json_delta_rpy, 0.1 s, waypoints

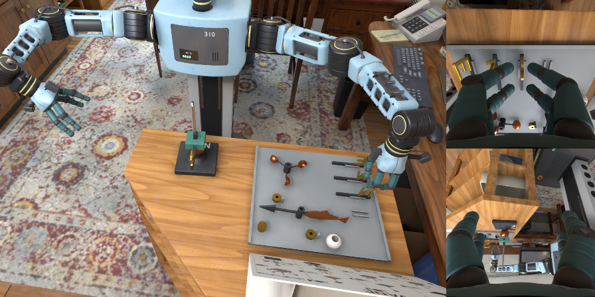R 428 -332 918, -13 63 -77, -98 -21 0, 112, tips 19 -66 131, 19 66 131, -19 66 131, -19 -66 131. L 519 565 874, 0 -1 -100, 100 0 0, 18, tips 18 17 131, 19 -17 131, -19 -17 131, -19 17 131. Base. Camera 1080 208 1584, -65 -8 -75, -14 99 1

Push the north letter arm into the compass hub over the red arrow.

{"right": {"position": {"x": 0.1, "y": -0.6, "z": -0.2}, "rotation": {"roll": 0.0, "pitch": 0.1, "yaw": -0.5}, "index": {"index_x": 0.0, "index_y": -0.1, "index_z": 0.0}, "middle": {"middle_x": 0.0, "middle_y": -0.1, "middle_z": 0.0}, "ring": {"ring_x": 0.0, "ring_y": 0.1, "ring_z": 0.0}}, "left": {"position": {"x": -0.4, "y": 3.0, "z": -0.2}, "rotation": {"roll": 0.5, "pitch": 0.1, "yaw": 0.4}, "thumb": {"thumb_x": 0.0, "thumb_y": -0.1, "thumb_z": 0.0}, "index": {"index_x": 0.0, "index_y": 0.1, "index_z": 0.1}, "middle": {"middle_x": 0.0, "middle_y": -0.1, "middle_z": -0.1}, "ring": {"ring_x": 0.0, "ring_y": 0.1, "ring_z": -0.1}}, "base": {"forward": 0.2, "left": -0.4, "turn_left": 0.0}}
